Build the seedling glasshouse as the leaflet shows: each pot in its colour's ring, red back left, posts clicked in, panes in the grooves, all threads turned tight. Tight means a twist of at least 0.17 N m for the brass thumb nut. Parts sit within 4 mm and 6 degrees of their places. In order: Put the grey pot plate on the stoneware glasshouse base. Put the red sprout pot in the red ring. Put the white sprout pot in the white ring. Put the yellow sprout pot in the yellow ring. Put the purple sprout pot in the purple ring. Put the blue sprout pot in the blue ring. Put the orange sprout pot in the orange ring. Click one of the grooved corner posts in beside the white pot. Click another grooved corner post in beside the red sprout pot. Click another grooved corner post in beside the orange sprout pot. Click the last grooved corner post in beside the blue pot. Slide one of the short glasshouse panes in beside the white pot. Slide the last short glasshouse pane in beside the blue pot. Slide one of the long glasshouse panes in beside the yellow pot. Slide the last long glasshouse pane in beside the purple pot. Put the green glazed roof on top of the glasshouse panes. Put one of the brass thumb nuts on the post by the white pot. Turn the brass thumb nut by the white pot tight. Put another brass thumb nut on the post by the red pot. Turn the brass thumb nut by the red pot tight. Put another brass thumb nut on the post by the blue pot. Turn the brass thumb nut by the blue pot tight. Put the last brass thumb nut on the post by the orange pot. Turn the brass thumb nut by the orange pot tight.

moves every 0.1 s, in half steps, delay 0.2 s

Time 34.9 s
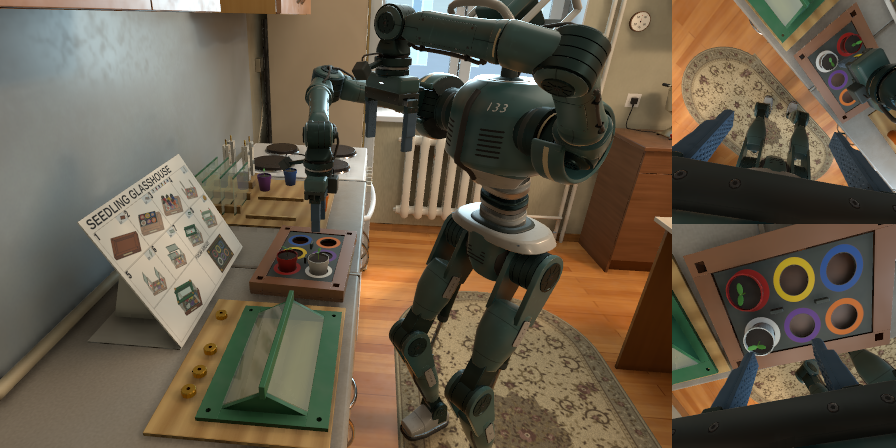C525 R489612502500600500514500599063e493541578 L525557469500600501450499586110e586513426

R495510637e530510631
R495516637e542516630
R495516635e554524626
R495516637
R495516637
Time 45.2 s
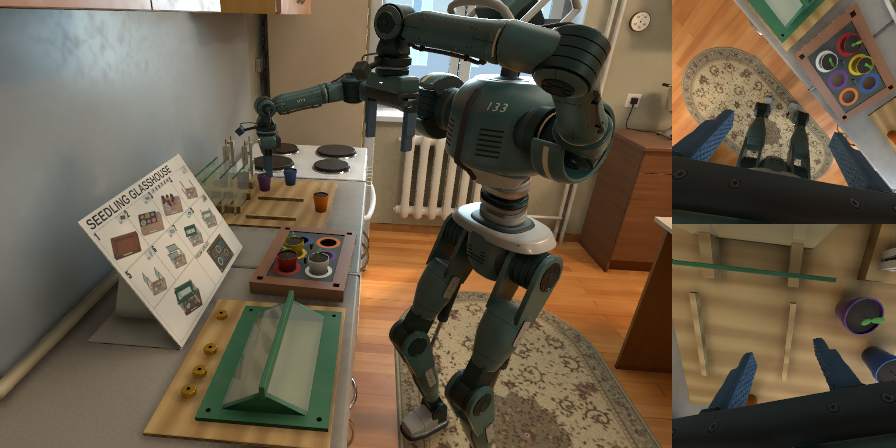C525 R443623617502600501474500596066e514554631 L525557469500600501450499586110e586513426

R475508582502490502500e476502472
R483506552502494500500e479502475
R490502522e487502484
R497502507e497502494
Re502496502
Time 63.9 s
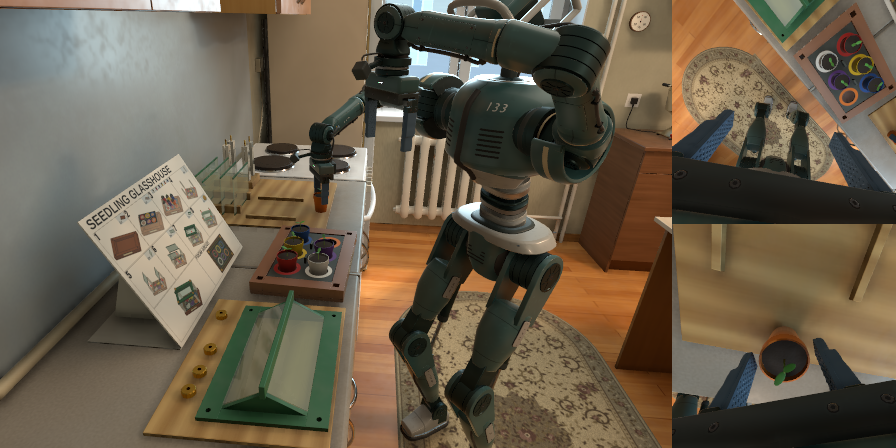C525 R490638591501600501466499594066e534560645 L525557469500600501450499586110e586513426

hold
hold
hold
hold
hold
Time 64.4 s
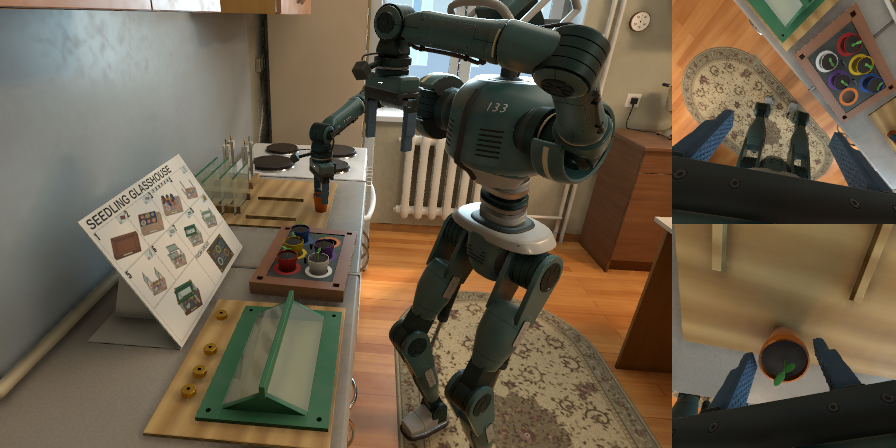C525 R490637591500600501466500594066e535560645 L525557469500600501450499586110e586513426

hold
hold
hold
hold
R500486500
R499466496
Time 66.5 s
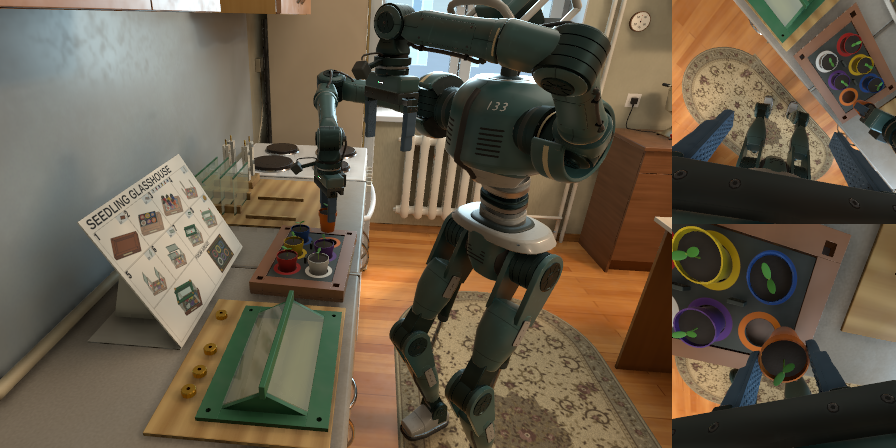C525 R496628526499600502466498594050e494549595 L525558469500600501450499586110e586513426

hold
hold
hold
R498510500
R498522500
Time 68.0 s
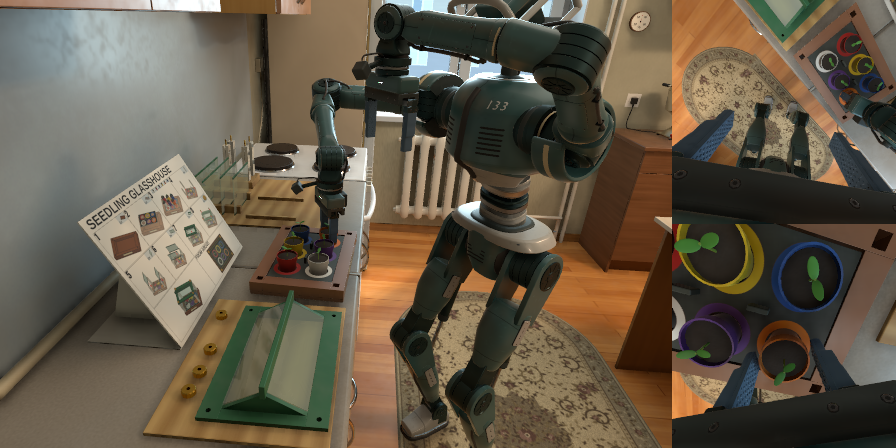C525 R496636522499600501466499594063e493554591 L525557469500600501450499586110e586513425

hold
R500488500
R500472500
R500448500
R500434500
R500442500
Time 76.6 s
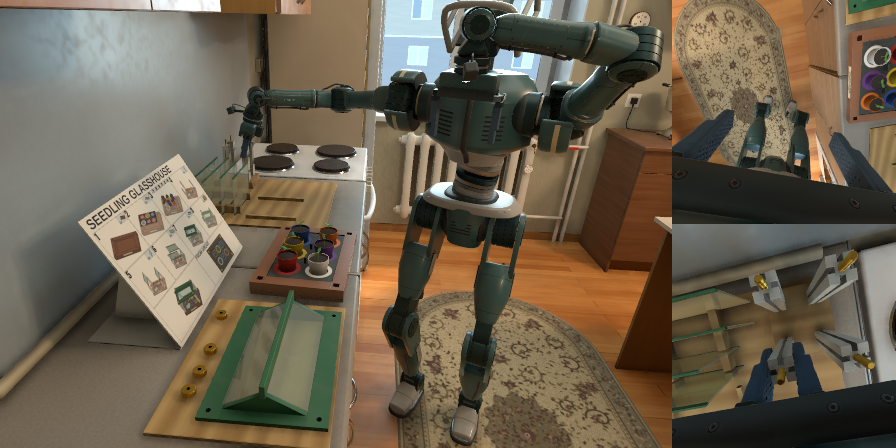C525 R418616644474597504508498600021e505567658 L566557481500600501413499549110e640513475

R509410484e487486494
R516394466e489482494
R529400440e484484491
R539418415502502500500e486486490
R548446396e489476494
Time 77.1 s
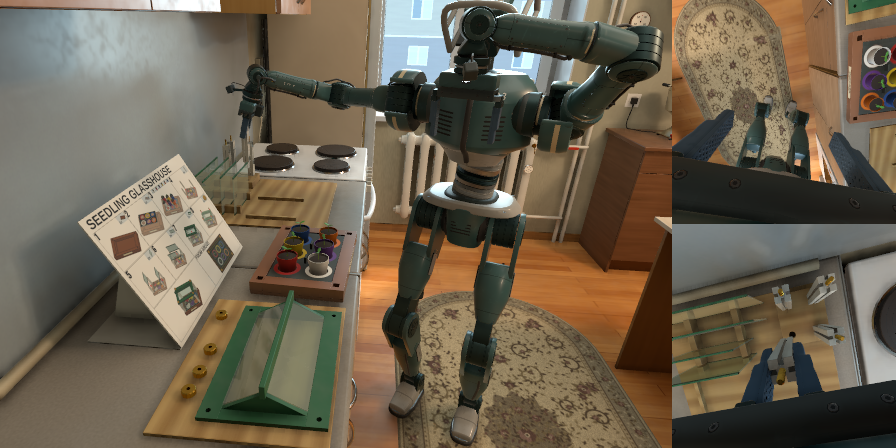C525 R421594639474597503509499600021e503563657 L566557481500600501413499549110e640513475

R554472384e489470494
R559492379e484474489
R559502379498502498500
R559510379
R559510377
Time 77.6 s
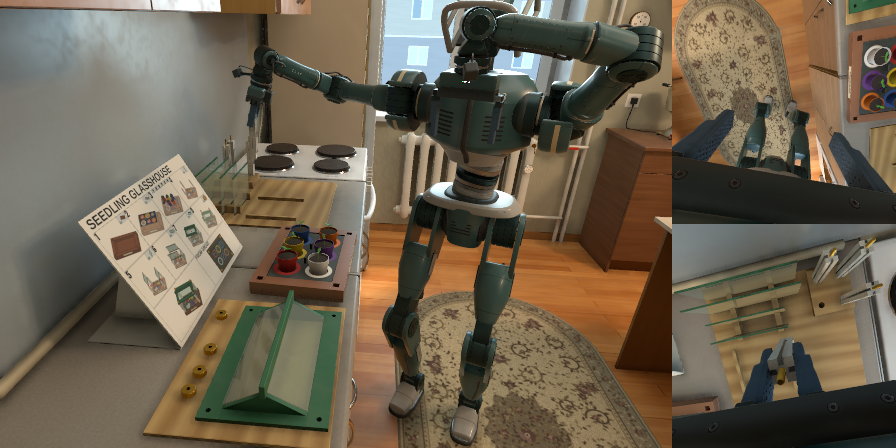C525 R434584610474596505510497599021e499557654 L566557481500600501413499549110e640513475

R559510377
R557508380
R557508380
R557508380500502500500
R557508380
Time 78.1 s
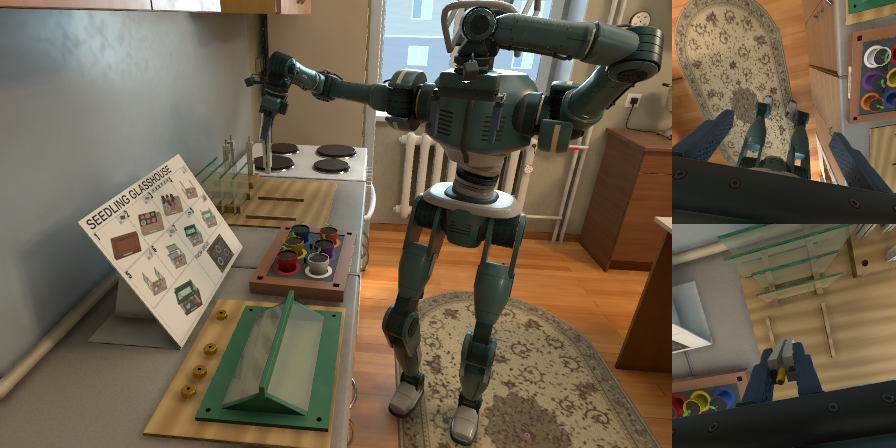C525 R449586578474596505511498599021e486555640 L566557481500600501413499549110e640513475

R557508380498502498500
R557508380e457492390 Le498500500
R555506382
R557504382
R557508382500502500500
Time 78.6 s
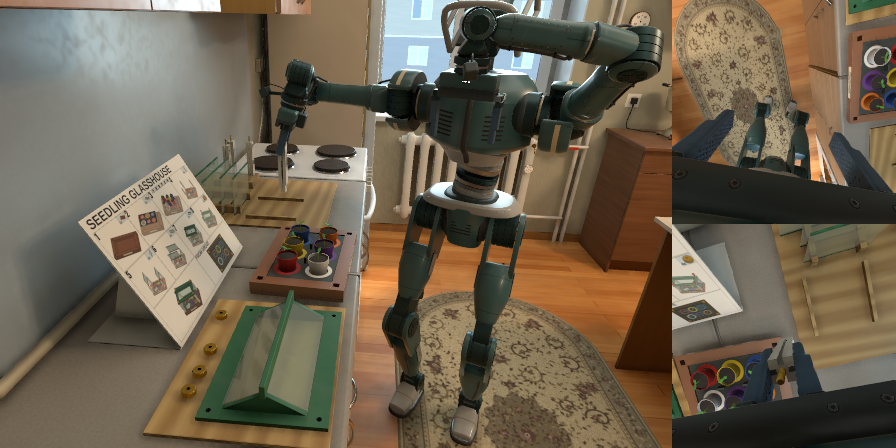C525 R464588545474596505512498599021e474553612 L566557481500600501413500549110e640513475

R557508382e497484374
R557510382e510466378
R559508379e521458382
R557506382e531466384
R557506380
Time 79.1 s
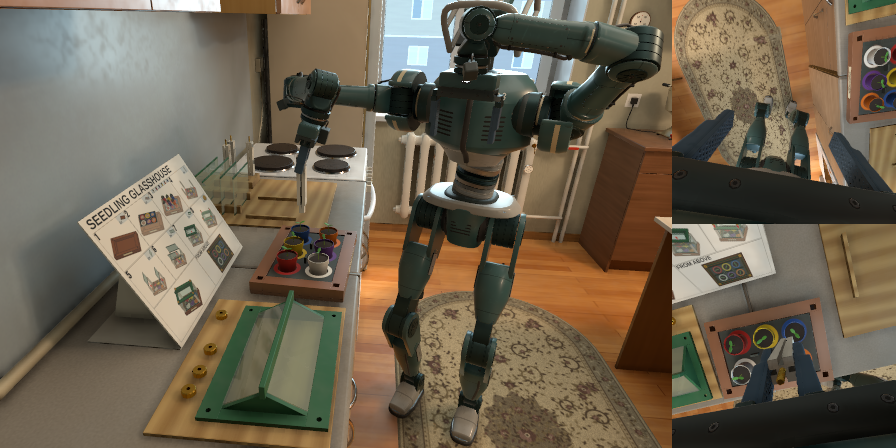C525 R480590513473596506513498599021e474548578 L566558481500600501413499549110e640514475

R557512380498502498500
R557522382
R554534384
R547554402
R538568420
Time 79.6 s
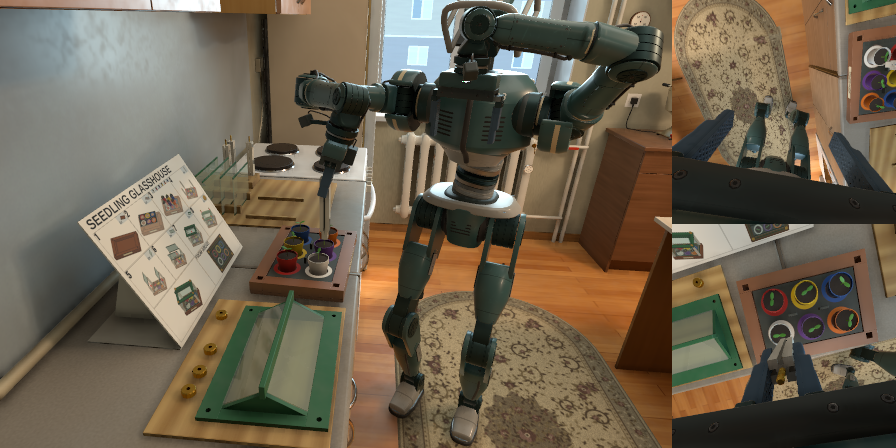C525 R495594481474596506515498599021e489547547 L566557481500600501413499549110e640513475

R521564451
R507548480
R499526496
hold
hold
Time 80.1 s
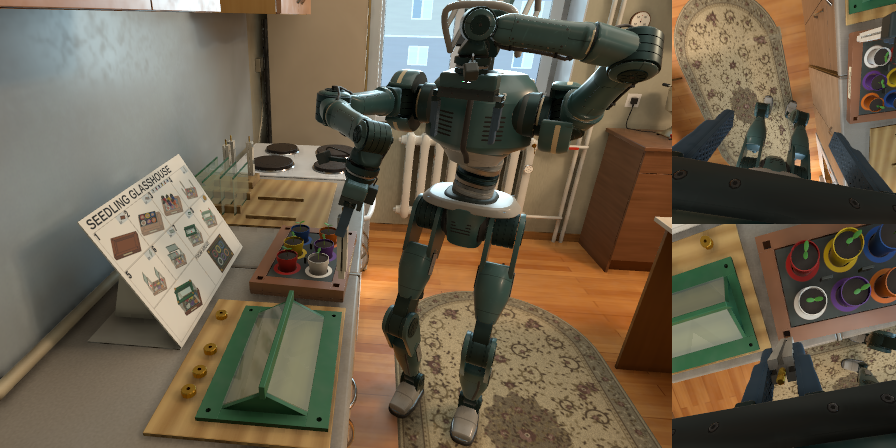C525 R502608467473596505514499599021e498553537 L566557481500600501413499549110e640513475

R500500500
hold
R496502501
R494504501
R490506502
R490508502500502502500
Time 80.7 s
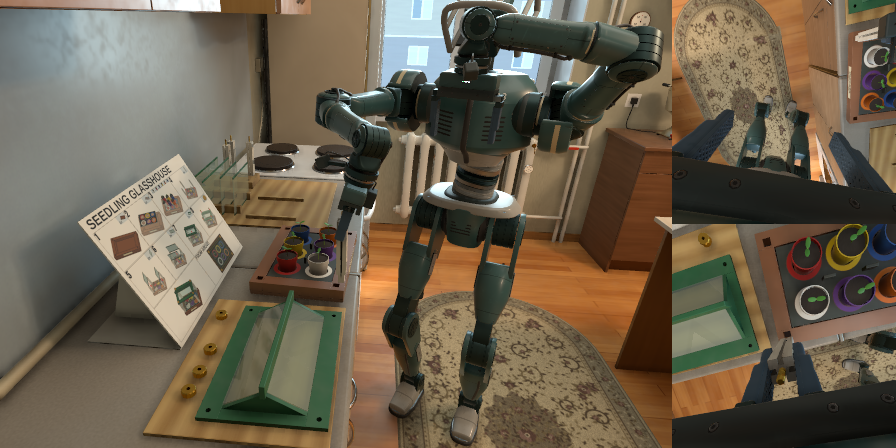C525 R501609467473596505514499599021e498554537 L566557481500600501413499549110e640513475

R492508501
R494508501
R494510501
R496512501
R500512500
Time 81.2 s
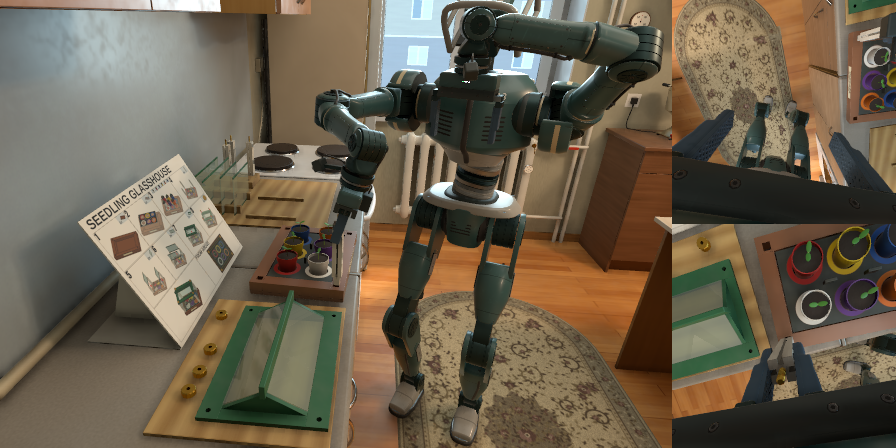C525 R499611467473596505515499599021e497555538 L566557481500600501413499549110e640513475

R500512500
R500512500
R500512500
R500510500
R500512500
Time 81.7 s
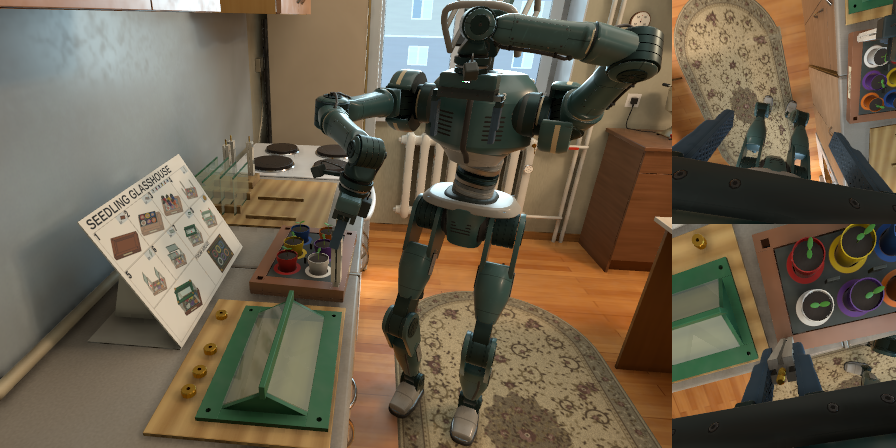C525 R499614467473596505515499599021e497556538 L566557481500600501413499549110e640513475

R500512500
R500512500
R500510500
R500512500
R500516500
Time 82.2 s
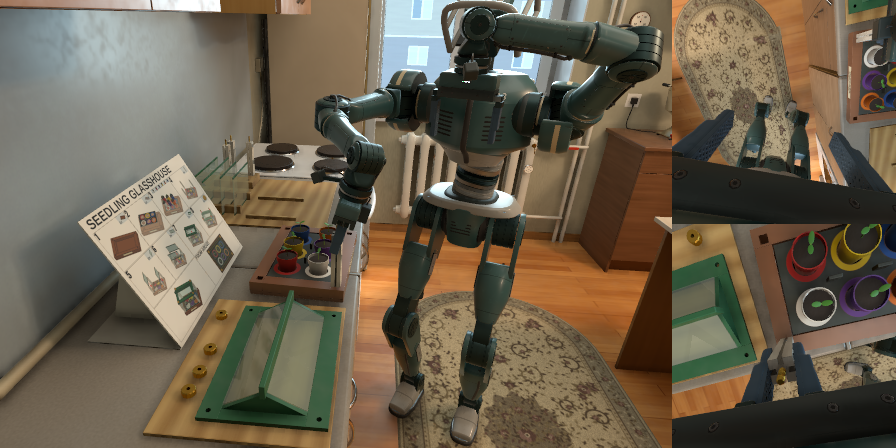C525 R499617468473596505515499599021e497558538 L566557481500600501413499549110e640513475

R500520500
R500526500
R500530500
R498502498
hold
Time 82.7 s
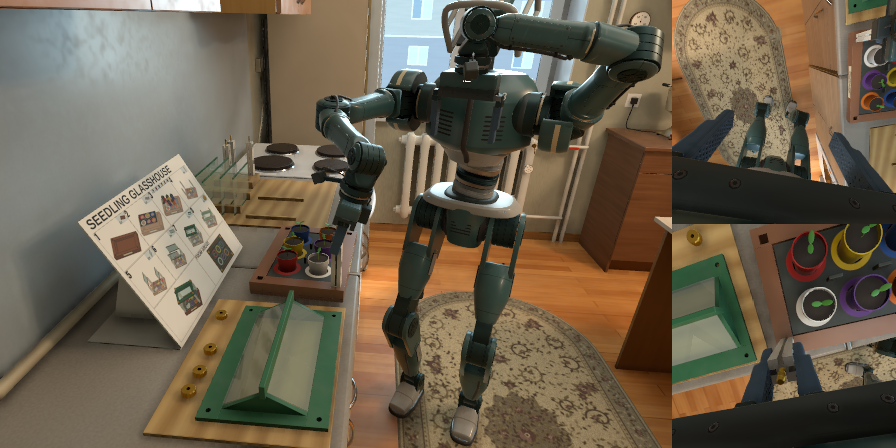C525 R499617468472596505515499599021e498558537 L566557481500600501413499549110e640513475

hold
hold
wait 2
R500498500
R500494500
hold
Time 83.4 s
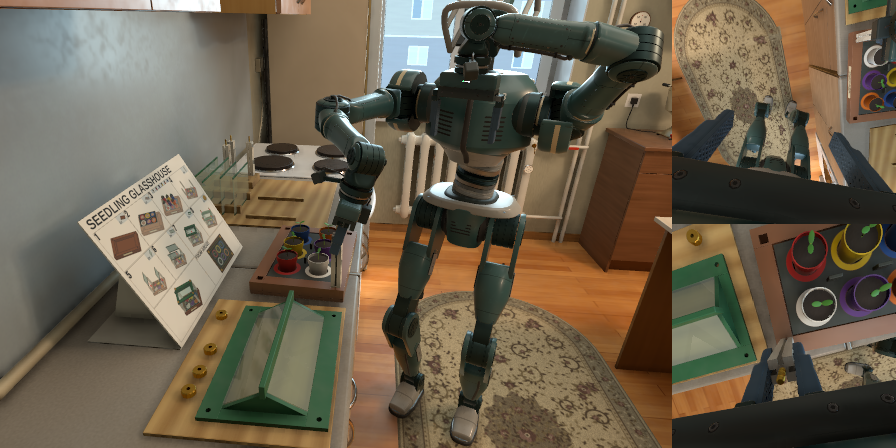C525 R499617468472596505515499599021e497558537 L566557481500600501413499549110e640513475

hold
hold
R500500500
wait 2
R500500500500500500500
R500498500500500500523
R500496500
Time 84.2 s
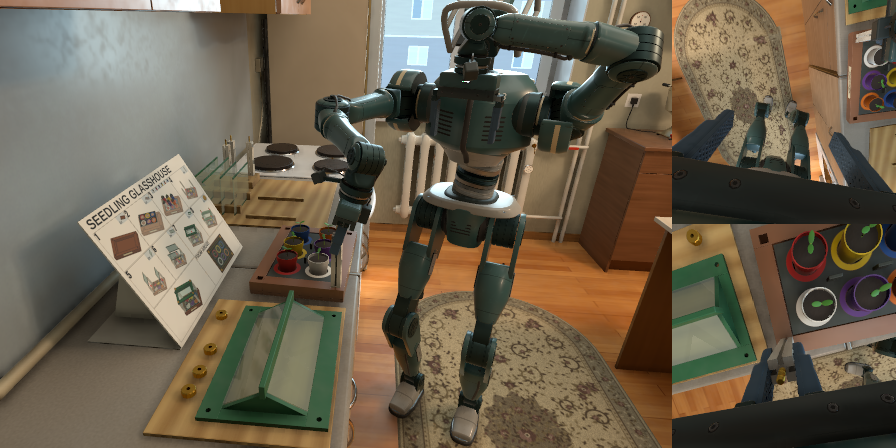C525 R499617468472596505515499599021e497558538 L566557481500600501413499549110e640513475

R500496500
R500498500
hold
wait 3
R500494500
R500478500
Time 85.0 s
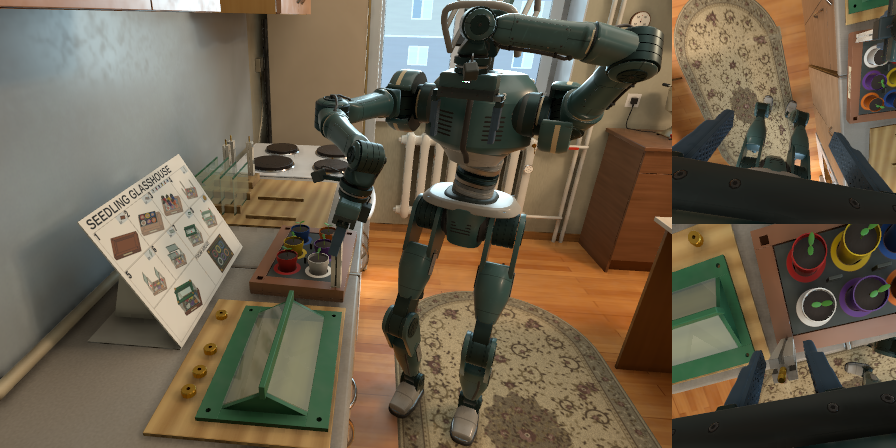C525 R499616467472596505515499599044e497557538 L566557481500600501413499549110e640513475

R499452504
R492420514
R481402530
R468408557
R454430582500498500500
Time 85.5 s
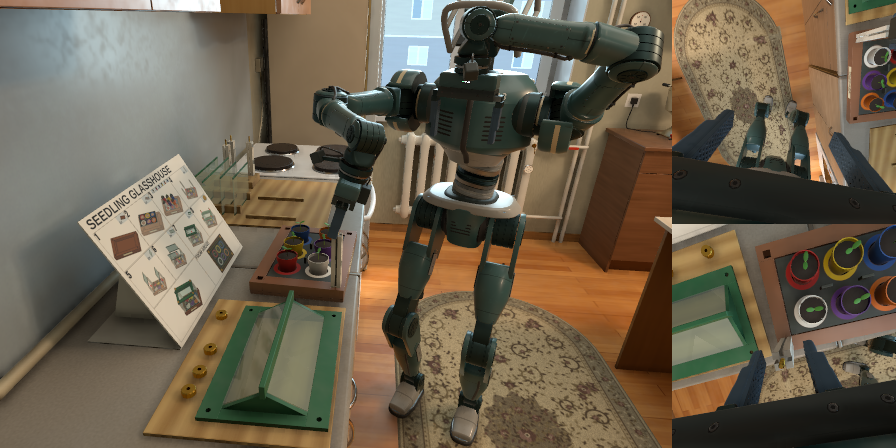C525 R497601470472596505515500599044e494550541 L566557481500600501413499549110e640513475

R443460600
R437486609
R434496616
R436498616
R436498616502498498500
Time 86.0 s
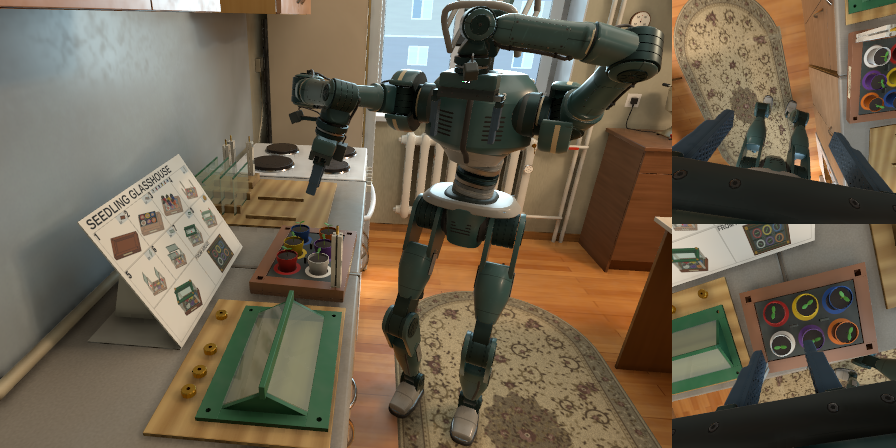C525 R483591496472596504514500599044e478546566 L566557481500600501413499549110e640513475

R438498613
R436498616
R436498614
R436496614
R436496614
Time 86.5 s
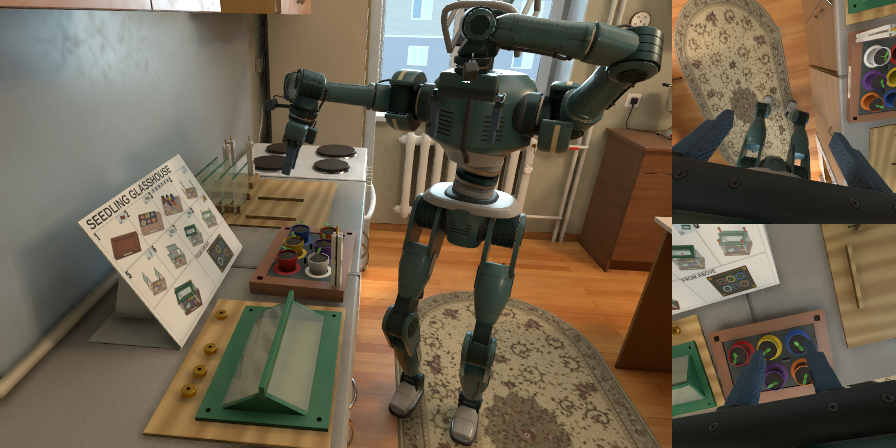C525 R466590527474596504513500599044e472550598 L566557481500600501413499549110e640513475

R438496613502498500500
R436498614
R438496613
R438496613
R436496614
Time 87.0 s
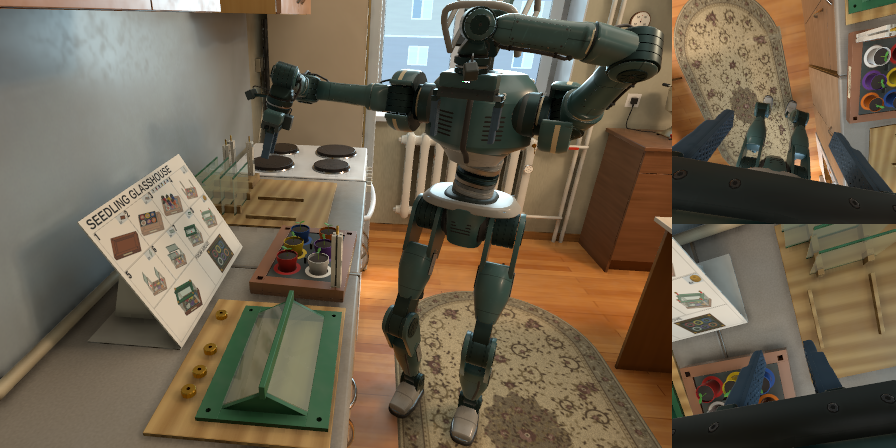C525 R449589558475597504512499599044e478554626 L566557481500600501413499549110e640513475

R435496612500498502500e538522564 Le498500500
R437496611
R437496611
R436498616502500500500
R438496613
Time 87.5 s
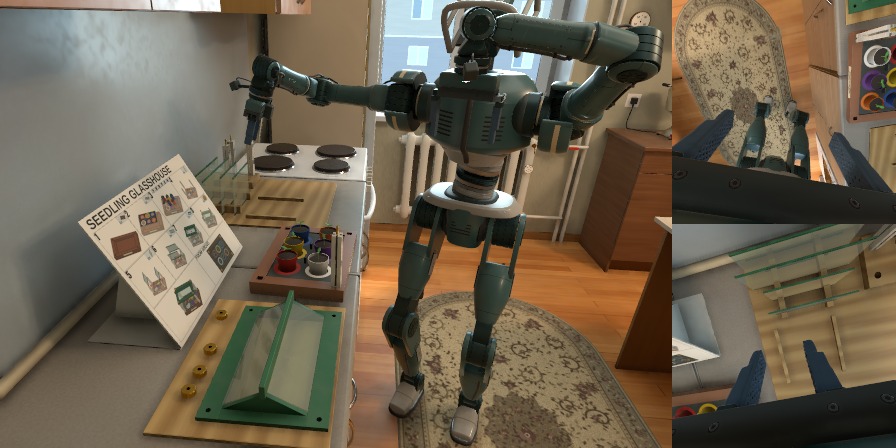C525 R432588588474597504511499599044e488559643 L566557481500600501413499549110e640514475

R437496611500498500500e515506517
R435496612e508506509
R437498611e500500502
R437504611e495500495
R435514612
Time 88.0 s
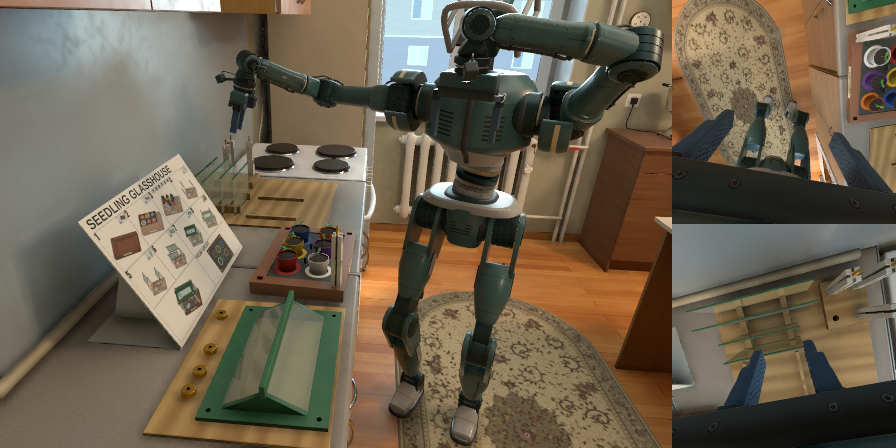C525 R416587619476597503510499599044e492561647 L566557481500600501413499549110e640514475

R438528605502498502500
R447548589
R459560567
R476554535
R490538512500500500500
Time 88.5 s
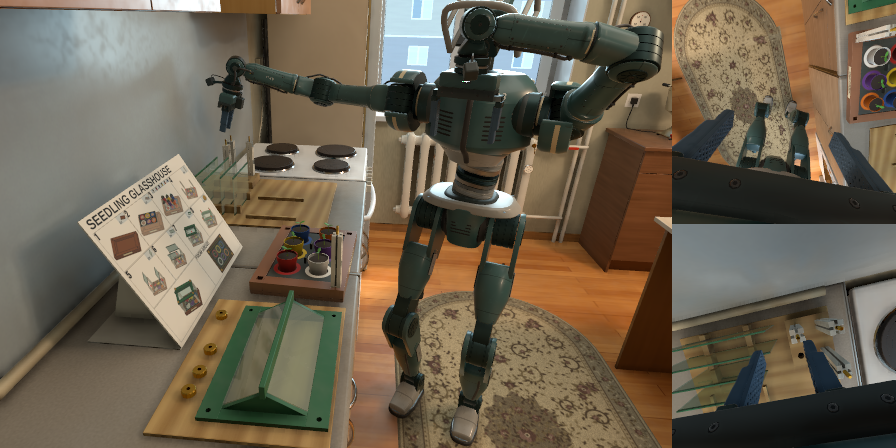C525 R402597644476597503509499600044e489559643 L566557481500600501413499549110e640514475

R496518499
hold
hold
hold
hold
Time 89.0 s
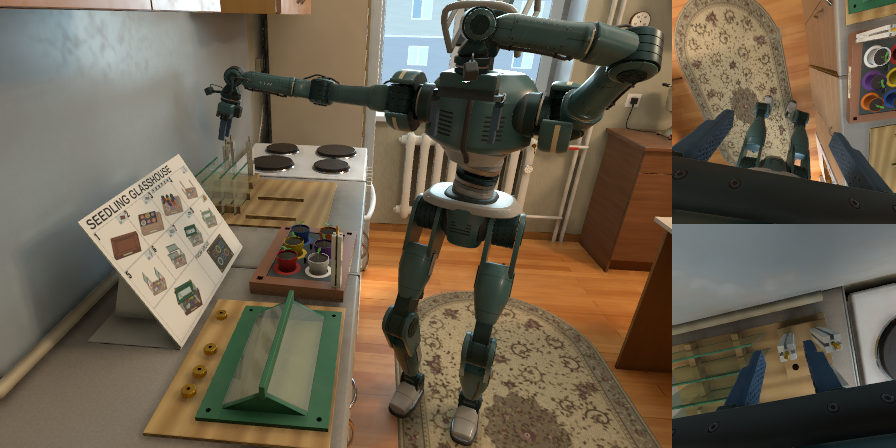C525 R400602646476597503509499600044e488559643 L566557481500600501413499549110e640514475

R502516500
R502536500
R502558502500500502500
R502570502e506516509
R502560502
R500536498
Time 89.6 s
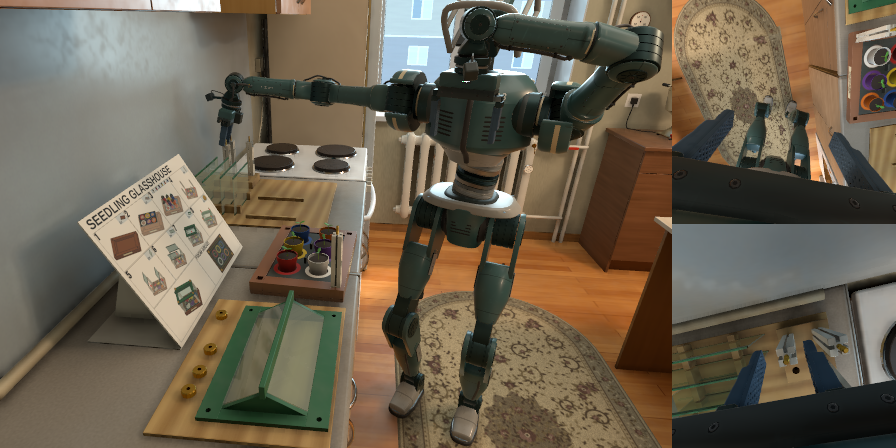C525 R401611646475597504509498600044e490561645 L566557481500600501413499549110e640514475

R500516500
hold
R500500500
R500500500500500500460
R500500500500500500460
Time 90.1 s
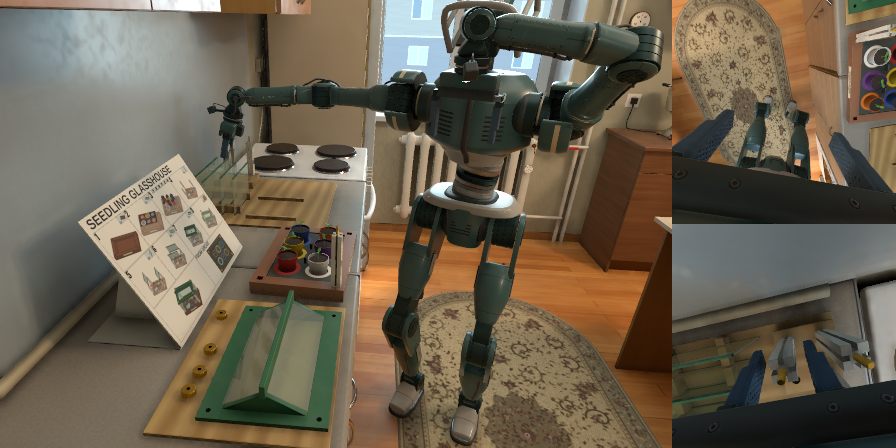C525 R401618646475597504509499600044e490562645 L566557481500600501413499549110e640514475

R500500500500500500461
hold
hold
hold
hold
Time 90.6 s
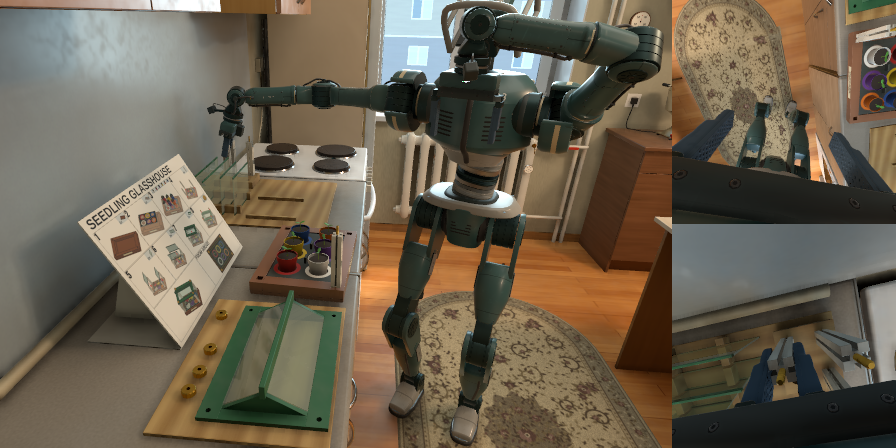C525 R401618646475597504509499600022e490562645 L566557481500600501413499549110e640514475

hold
R500484500
R500466500
R502446498
R501430496
R504406487
R507388474e492490487
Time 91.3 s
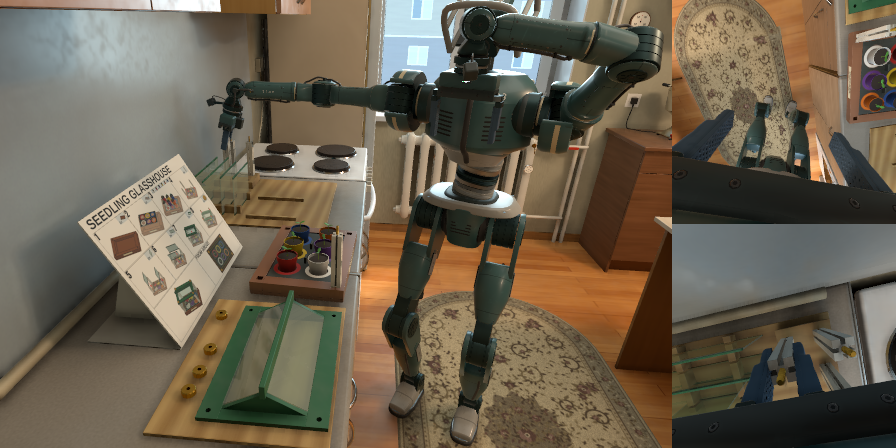C525 R401607646475597503509499600021e490560645 L566557481500600501413499549110e640514475

R517386450e487492486
R525396426e487492484
R534426400
R540456385502502500500
R544484374
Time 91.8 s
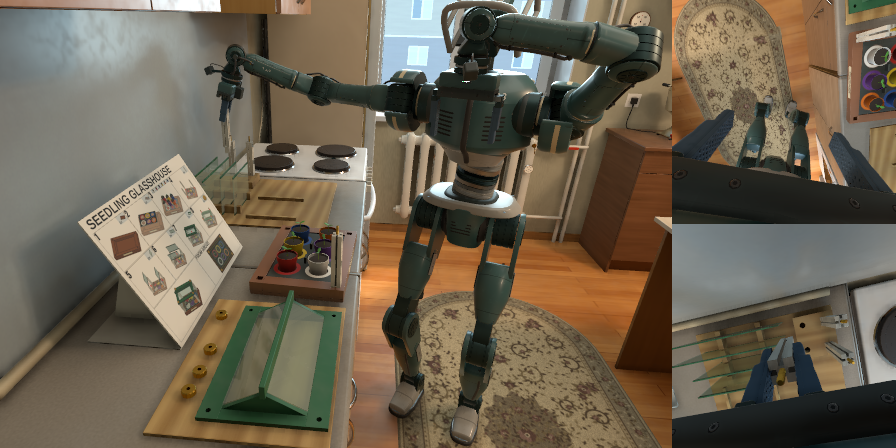C525 R406581630474597504509499600021e487558642 L566557481500600501413499549110e640513475

R543504372
R545514368498500498500
R543516370
R545516368
R545516370500502498500
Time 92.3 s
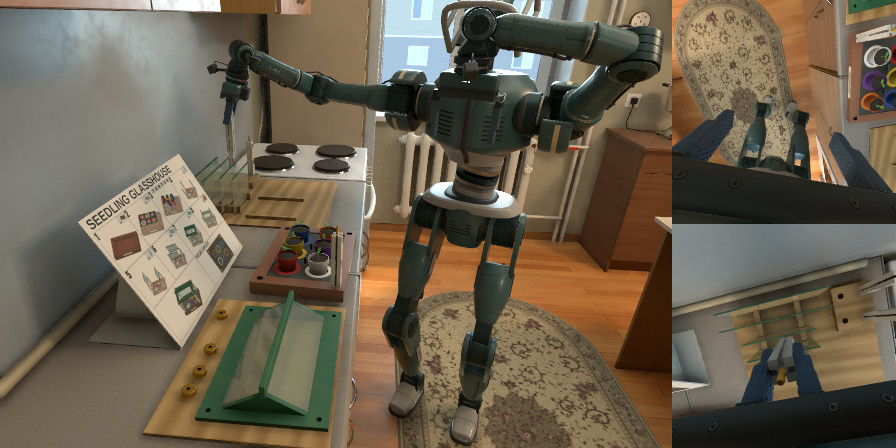C525 R417580597474596505510498599021e485556638 L566557481500600501413499549110e640513475

R545518370
R543516372
R543516372
R543516372e473486420
R543514372498502500500e476484415
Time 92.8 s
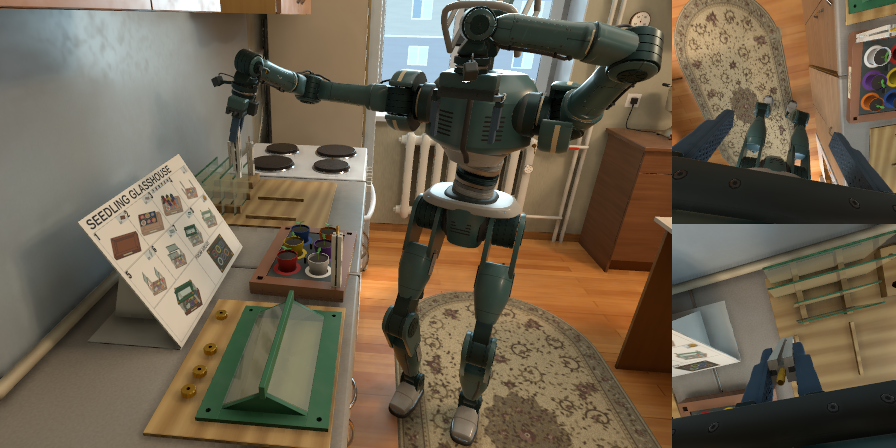C525 R429584562474596505512498599021e476554622 L566557481500600501413499549110e640513475

R543512370
R544514374
R544516376
R544516374
R543514372500502500500
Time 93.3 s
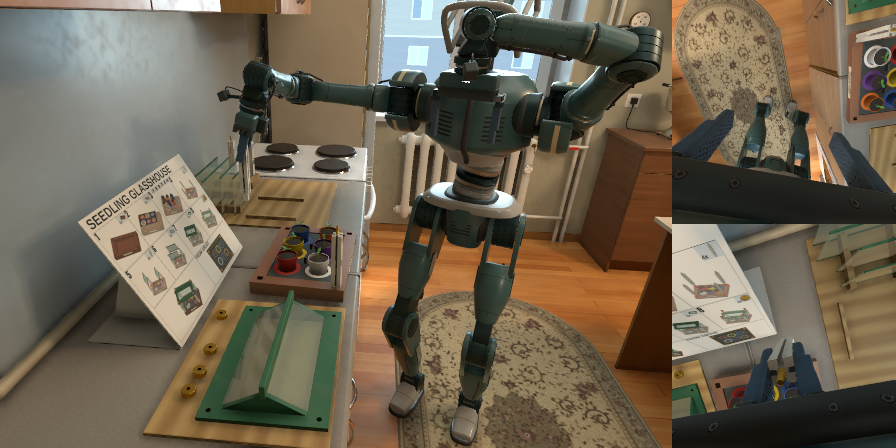C525 R440589528474596505513498599021e472551596 L566557481500600501413499549110e640514475

R543516372
R543518372
R542524376
R541534381498500500500
R536552390
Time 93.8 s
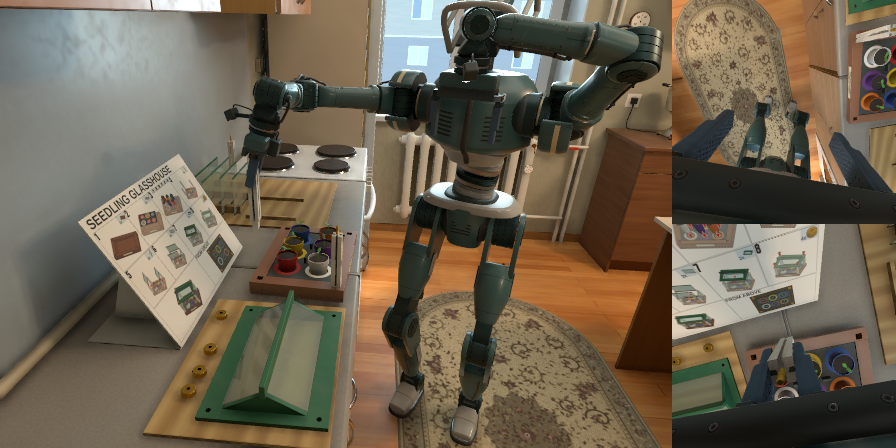C525 R452593494474596506514498599021e479551564 L566557481500600501413499549110e640514475

R530566407
R518562444
R506546477
R499524496
R498508500500502500500
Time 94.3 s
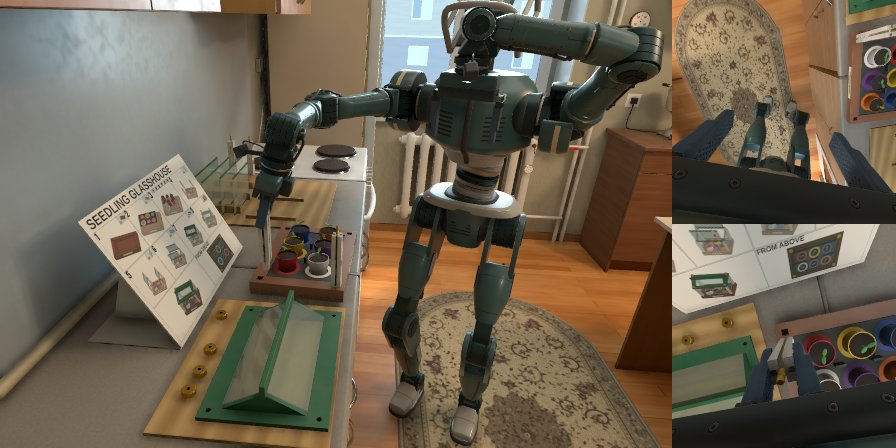C525 R459608474473596505514499599021e491556544 L566557481500600501413499549110e640514475

R498500500
R500500500500500500500
hold
hold
hold
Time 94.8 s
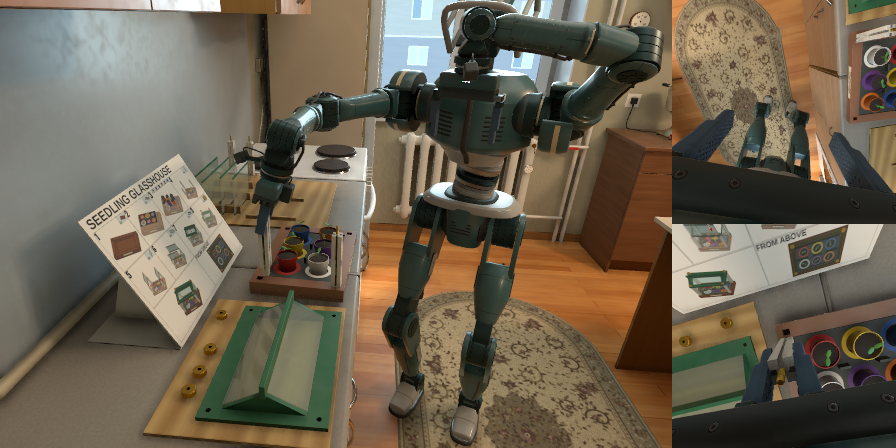C525 R459609474473596505514499599021e491557544 L566557481500600501413499549110e640514475

R496500501
R492502501
R490504502
R490506502
R490504502
R490504502
